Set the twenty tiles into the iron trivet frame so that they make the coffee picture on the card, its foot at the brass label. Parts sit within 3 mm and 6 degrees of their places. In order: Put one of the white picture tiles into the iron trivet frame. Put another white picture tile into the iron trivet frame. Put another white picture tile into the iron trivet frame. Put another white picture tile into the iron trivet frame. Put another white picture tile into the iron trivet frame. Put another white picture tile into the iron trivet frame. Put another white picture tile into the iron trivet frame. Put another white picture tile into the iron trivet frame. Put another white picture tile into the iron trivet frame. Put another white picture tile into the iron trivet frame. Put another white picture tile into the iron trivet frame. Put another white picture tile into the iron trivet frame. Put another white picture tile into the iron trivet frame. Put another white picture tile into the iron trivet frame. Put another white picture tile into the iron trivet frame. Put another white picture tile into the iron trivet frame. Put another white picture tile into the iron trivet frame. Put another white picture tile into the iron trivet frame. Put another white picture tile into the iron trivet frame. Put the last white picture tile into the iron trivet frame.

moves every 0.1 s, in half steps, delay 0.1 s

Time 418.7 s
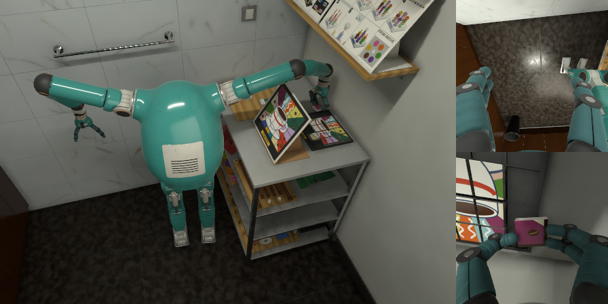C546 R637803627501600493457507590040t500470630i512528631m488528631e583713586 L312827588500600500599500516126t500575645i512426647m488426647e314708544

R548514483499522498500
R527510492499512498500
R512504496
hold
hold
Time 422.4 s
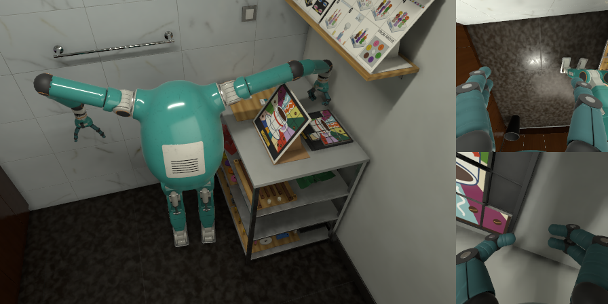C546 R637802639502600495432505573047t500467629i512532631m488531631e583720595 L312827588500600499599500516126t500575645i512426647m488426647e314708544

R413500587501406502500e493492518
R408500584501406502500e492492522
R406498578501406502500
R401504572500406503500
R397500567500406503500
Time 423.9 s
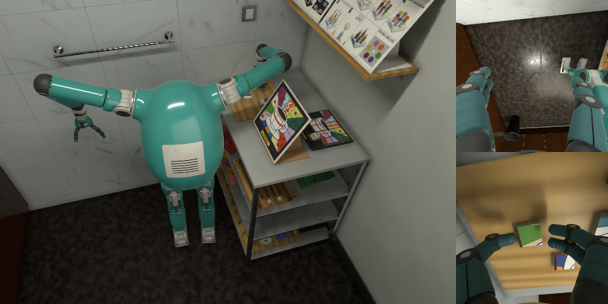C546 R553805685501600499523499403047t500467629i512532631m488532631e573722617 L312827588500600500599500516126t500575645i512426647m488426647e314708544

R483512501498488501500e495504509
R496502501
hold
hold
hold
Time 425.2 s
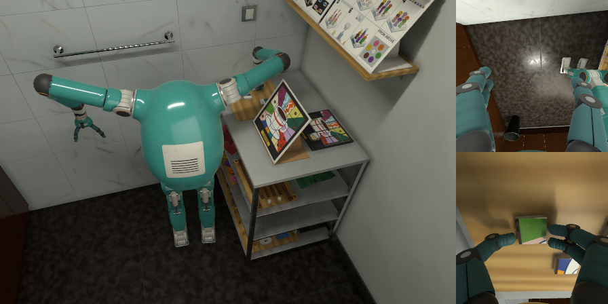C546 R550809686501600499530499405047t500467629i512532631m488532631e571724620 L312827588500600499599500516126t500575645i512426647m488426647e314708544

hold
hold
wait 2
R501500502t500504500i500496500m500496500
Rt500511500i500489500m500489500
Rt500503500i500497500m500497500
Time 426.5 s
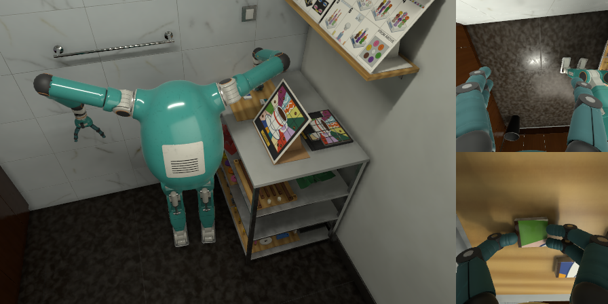C546 R550810686501600499530499405041t500470630i512528630m488528630e571725620 L312827588500600499599500516126t500575645i512426647m488426647e314708544

R513464490
R528464478t500506498i500495499m500495499
R551472461
R570484446498500501500
R586494431t500507497i500494498m500494498
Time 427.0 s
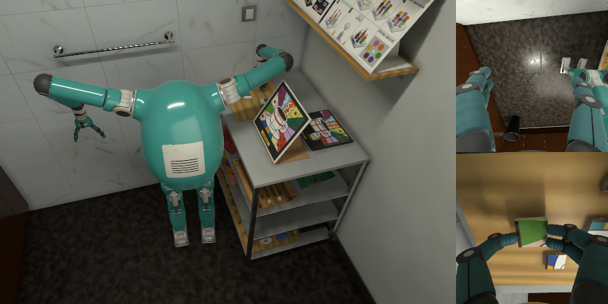C546 R555803683501600499530499405041t500470630i512528631m488528631e575720613 L312827588500600500599500516126t500575645i512426647m488426647e314708544

R598498421497500500500
R601500414t500509497i500493498m500493498
R597500413497500500500
R596500408t500510496i500492497m500492497
R593500408497500500500
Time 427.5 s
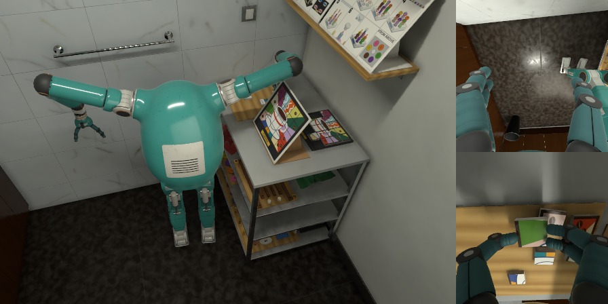C546 R582802660500600497530497405041t500470630i512528631m488528631e582714593 L312827588500600500599500516126t500575645i512426647m488426647e314708544

R592500406496500498500
R592498403t500511495i500490496m500490496
R589498403497502500500e498484446
R587500403e499490450
R572508414497500500500
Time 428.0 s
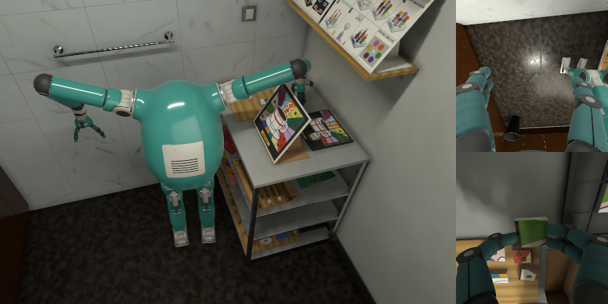C546 R607802634500600495529495404040t500470630i512528631m488528631e582707576 L312827588500600500599500516126t500575645i512426647m488426647e314708544

R560514423
R542516447
R527512466
R512508486
hold
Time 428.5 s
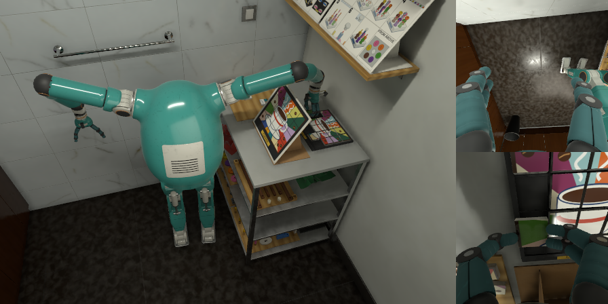C546 R621805617500600494529494405040t500470630i512528631m488528631e582706571 L312827588500600499599500516126t500575645i512426647m488426647e314708544

R500500500
hold
hold
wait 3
R498510501499500498500
R498520501498500497500
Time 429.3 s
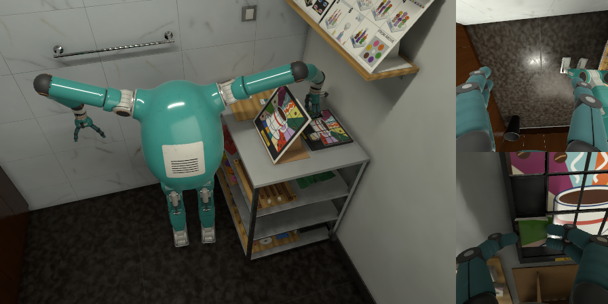C546 R622805617500600494529494405040t500470630i512528631m488528631e582706571 L312827588500600500599500516126t500575645i512426647m488426647e314708544

R498522501498500497500
R500516500
R498510501
R500504503
hold
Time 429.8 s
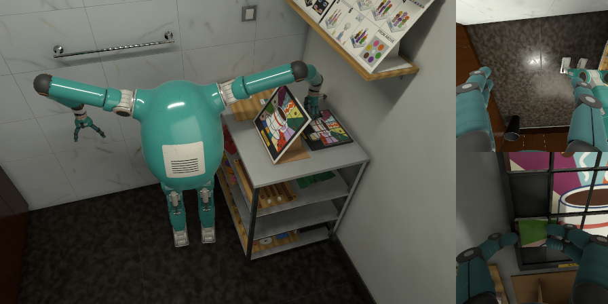C546 R621810617502600493529492405040t500470630i512528631m488528631e583707573 L312827588500600500599500516126t500575645i512426647m488426647e314708544

R500500500
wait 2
Rt500506498i500495499m500495499
Rt500501500i500499500m500499500
Rt500498500i500502500m500502500
Rt500497500i500503500m500503500
Rt500496500i500504500m500503500
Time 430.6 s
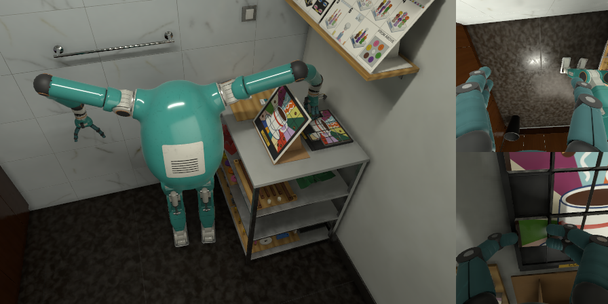C546 R622810617502600493529492405042t500470630i512529631m488529631e583707574 L312827588500600500599500516126t500575645i512426647m488426647e314708544

Rt500498500i500502500
hold
Ri500500499
R500494500
R500482500
R500470500
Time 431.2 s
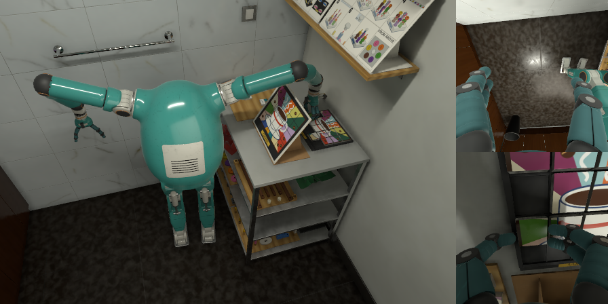C546 R622809617502600493529493405047t500467630i512531630m488531631e583707573 L312827588500600499599500516126t500575645i512426647m488426647e314708544

R500458500
R500462500
R500480500
hold
hold
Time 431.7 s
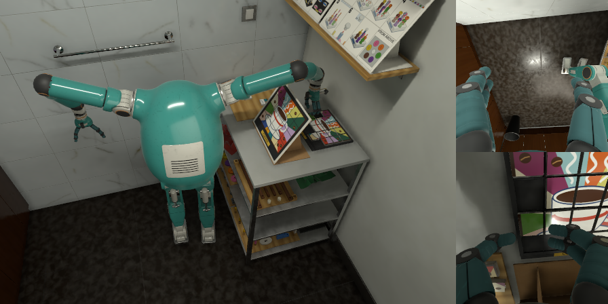C546 R621801617502600493529493405047t500467630i512531630m488531631e582705570 L312827588500600500599500516126t500575645i512426647m488426647e314708544

B501500500
B509501501
B524503504
B539505506
B549507508
B552507508
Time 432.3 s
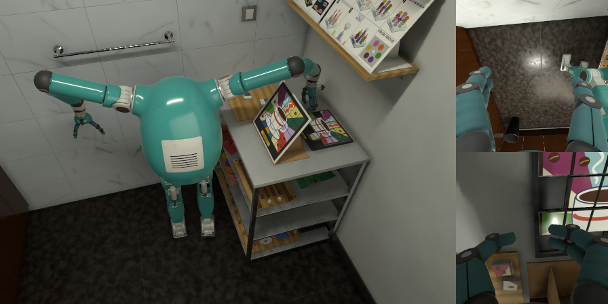C546 R619801627502600493530493405047t500467630i512531630m488531631e579705580 L310826595500600500599500517126t500575645i512426647m488426647e311708552

B547506507
B535505505
B520503503
hold
hold
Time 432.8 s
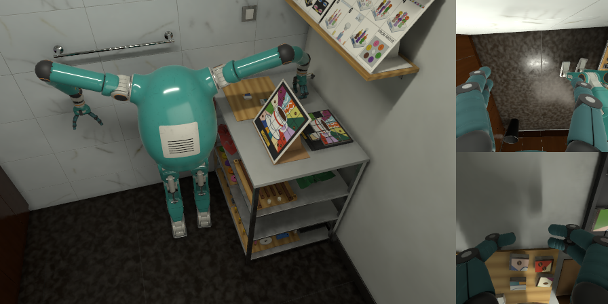C546 R610801654502600492532492406047t500467630i512531630m488531631e572705604 L302827615500600499598500519126t500575645i512426647m488426647e305708570

hold
hold
hold
hold
hold
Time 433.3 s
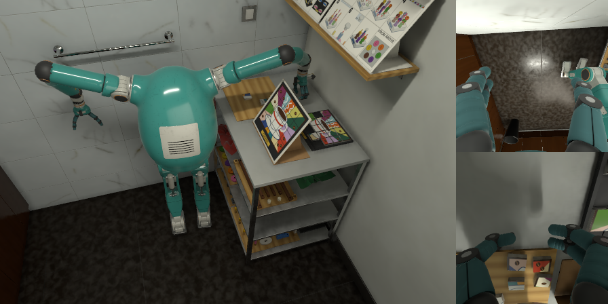C546 R610801652502600493532492406047t500467630i512531630m488531631e572705603 L302827613500600499598500519126t500575645i512426647m488426647e305708569

hold
R500496500
R498492501
R485490503
R469490505501502502500
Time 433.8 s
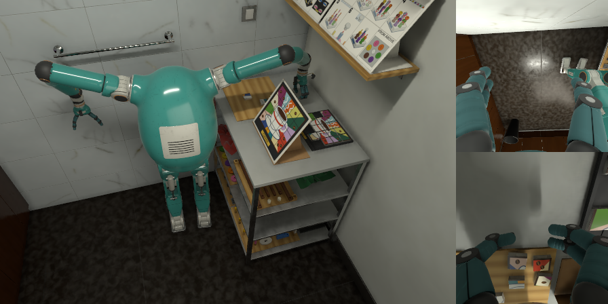C546 R610800652502600493532492406047t500467630i512531630m488531631e572705603 L302827613500600499598500519126t500575645i512426647m488426647e305708569

R445492505503504500500
R423496509503506500500
R401498507504506502500
R389500504504508502500e489482471
R380500495504508502500e489484471
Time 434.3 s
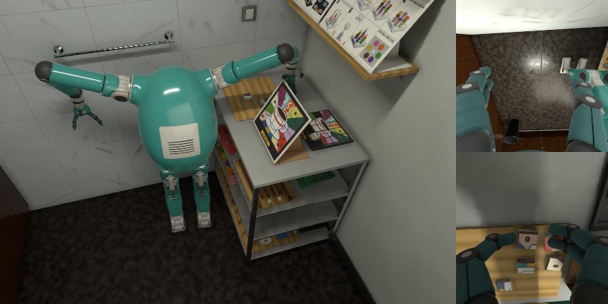C546 R593799654502600495529495404047t500467630i512531630m488531631e570700598 L302827613500600499598500519126t500575645i512426647m488426647e305708569

R384502490505508504500e488484477
R399512484502506503500e491488487
R415524485502506503500
R439528487
R464524491
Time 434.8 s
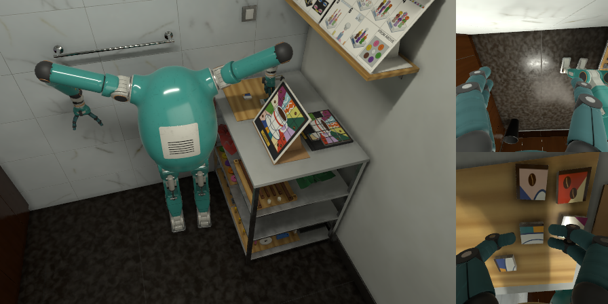C546 R563802650500600498522498402047t500467630i512531630m488531631e567696593 L302827613500600499598500519126t500575645i512426647m488426647e305708569

R482514496501500502500
hold
hold
hold
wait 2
R503500500
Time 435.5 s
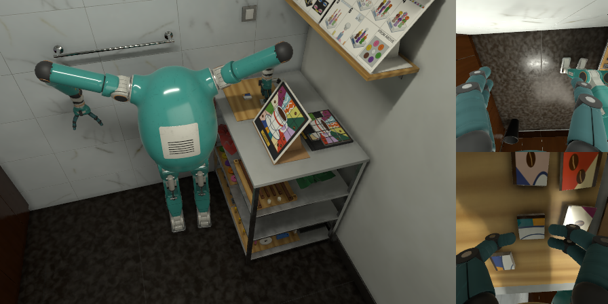C546 R560804649500600499521499402047t500467630i512531630m488531631e567696594 L302827613500600500598500519126t500575645i512426647m488426647e305708569

hold
R500500500
hold
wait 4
R498508501500502500500
R497516500
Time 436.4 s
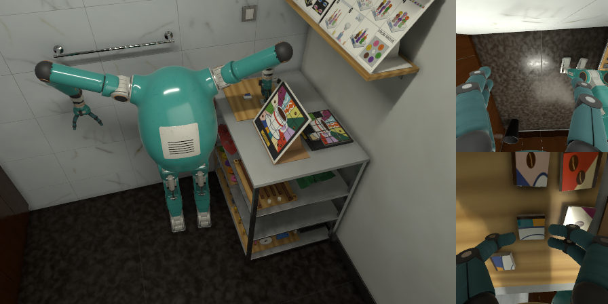C546 R560805649500600499521499402047t500467630i512531630m488531631e567696594 L302827613500600500598500519126t500575645i512426647m488426647e305708569

R497522500498502501500
R498524501
R500520500
R500514500
hold
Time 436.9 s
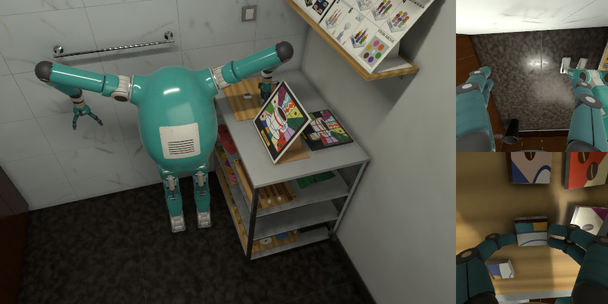C546 R560810649499600498520498402047t500467630i512531630m488531631e568698598 L302827613500600499598500519126t500575645i512426647m488426647e305708569

hold
hold
Rt500508499i500492500m500493499
Rt500501500i500499500m500501500
Rt500505498i500495499m500496498
R500502500t500503499i500497499m500497499
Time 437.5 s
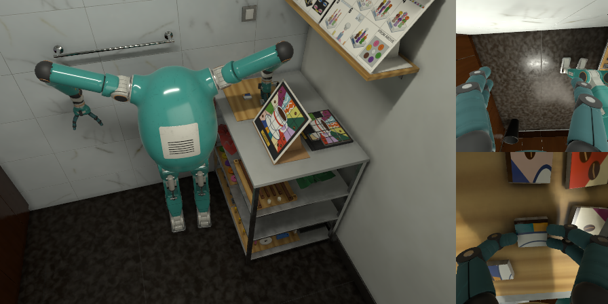C546 R560810650499600498520498402042t500470630i512529631m488529631e569698599 L302827613500600500598500519126t500575645i512426647m488426647e305708569

hold
R502500499i500497500
R502490499
R500476500t500504499i500497500
R504464499502504499500t500505498i500496499m500497499
R516456495502514499500
R533460488500530500500t500506498i500495498m500496499e487490462
